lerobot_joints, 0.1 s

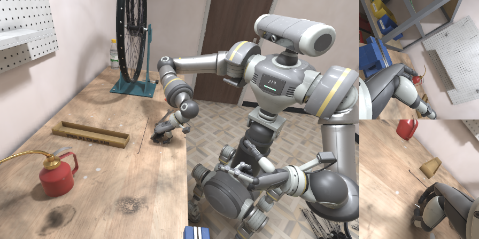R joints 84 57 -95 127 -146 97 -61, 510 -239 879, 0 0 -100, 71 -70 0, 6, tips 15 26 90, 15 53 91, 5 36 62, -9 34 56, -18 33 50. L joints 36 31 -7 116 82 -48 76, 599 105 1130, 2 -99 16, -97 2 24, 60, tips 13 11 103, 13 -88 104, 5 -37 62, -9 -34 56, -18 -33 51. Torso joints 222. Camera 938 215 1413, -64 -55 -54, -71 69 13
{"right_j1.pos": 84.0, "right_j2.pos": 57.1, "right_j3.pos": -95.2, "right_j4.pos": 127.3, "right_j5.pos": -145.5, "right_j6.pos": 97.1, "right_j7.pos": -61.3, "right_grip.pos": 8, "right_thumb_x.pos": 14.8, "right_thumb_y.pos": 25.7, "right_thumb_z.pos": 90.4, "right_index_x.pos": 15.0, "right_index_y.pos": 52.8, "right_index_z.pos": 91.5, "right_middle_x.pos": 5.4, "right_middle_y.pos": 36.4, "right_middle_z.pos": 62.1, "right_ring_x.pos": -8.6, "right_ring_y.pos": 33.7, "right_ring_z.pos": 55.7, "right_little_x.pos": -18.2, "right_little_y.pos": 33.0, "right_little_z.pos": 50.4, "left_j1.pos": 35.7, "left_j2.pos": 30.5, "left_j3.pos": -6.6, "left_j4.pos": 115.8, "left_j5.pos": 82.4, "left_j6.pos": -47.9, "left_j7.pos": 75.6, "left_grip.pos": 75, "left_thumb_x.pos": 12.7, "left_thumb_y.pos": 10.6, "left_thumb_z.pos": 103.2, "left_index_x.pos": 12.7, "left_index_y.pos": -87.6, "left_index_z.pos": 104.3, "left_middle_x.pos": 4.9, "left_middle_y.pos": -37.0, "left_middle_z.pos": 62.5, "left_ring_x.pos": -8.6, "left_ring_y.pos": -33.7, "left_ring_z.pos": 56.0, "left_little_x.pos": -18.3, "left_little_y.pos": -32.6, "left_little_z.pos": 50.6, "t1.pos": 222.3}

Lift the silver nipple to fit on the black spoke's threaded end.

{"right_j1.pos": 83.8, "right_j2.pos": 57.2, "right_j3.pos": -95.4, "right_j4.pos": 127.0, "right_j5.pos": -145.8, "right_j6.pos": 96.6, "right_j7.pos": -61.4, "right_grip.pos": 8, "right_thumb_x.pos": 14.9, "right_thumb_y.pos": 25.0, "right_thumb_z.pos": 90.3, "right_index_x.pos": 14.9, "right_index_y.pos": 52.9, "right_index_z.pos": 91.5, "right_middle_x.pos": 5.2, "right_middle_y.pos": 36.4, "right_middle_z.pos": 61.7, "right_ring_x.pos": -8.8, "right_ring_y.pos": 33.7, "right_ring_z.pos": 55.6, "right_little_x.pos": -18.1, "right_little_y.pos": 33.0, "right_little_z.pos": 50.5, "left_j1.pos": 35.7, "left_j2.pos": 30.5, "left_j3.pos": -6.7, "left_j4.pos": 115.8, "left_j5.pos": 82.4, "left_j6.pos": -47.9, "left_j7.pos": 75.6, "left_grip.pos": 74, "left_thumb_x.pos": 12.6, "left_thumb_y.pos": 10.3, "left_thumb_z.pos": 103.3, "left_index_x.pos": 12.6, "left_index_y.pos": -89.0, "left_index_z.pos": 104.2, "left_middle_x.pos": 4.9, "left_middle_y.pos": -37.0, "left_middle_z.pos": 62.4, "left_ring_x.pos": -8.6, "left_ring_y.pos": -33.9, "left_ring_z.pos": 55.9, "left_little_x.pos": -18.1, "left_little_y.pos": -32.0, "left_little_z.pos": 51.4, "t1.pos": 222.3}
